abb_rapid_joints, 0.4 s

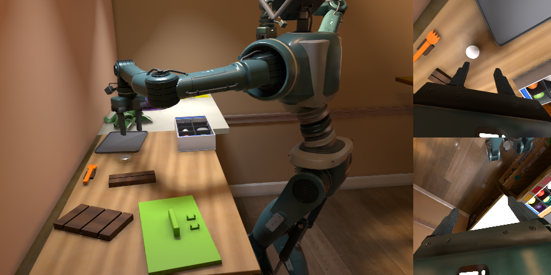R joints -1 121 29 125 -49 92 -136, 296 -293 1160, 0 0 -100, 0 100 0, 110. L joints 80 60 -77 90 -95 94 20, 490 360 962, 0 0 -100, -16 -99 0, 56. Torso joints 400. Base. Camera -413 1197 1332, 54 -78 -32, -82 -57 -2
T_ROB_R: MoveAbsJ [-0.8,120.9,29.3,124.6,-49.1,92.5,-136.0], vmax, fine, tool0;
T_ROB_R: g_MoveTo 110.0;
T_ROB_L: MoveAbsJ [79.8,60.3,-76.7,90.0,-94.8,94.3,19.8], vmax, fine, tool0;
T_ROB_L: g_MoveTo 55.9;
Set_torso [399.6];
Set_base [0.0,0.0,0.0];

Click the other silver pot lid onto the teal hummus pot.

T_ROB_L: MoveAbsJ [77.7,60.5,-77.2,84.2,-96.3,91.3,13.7], vmax, fine, tool0;
Set_base [0.1,-0.2,0.0];
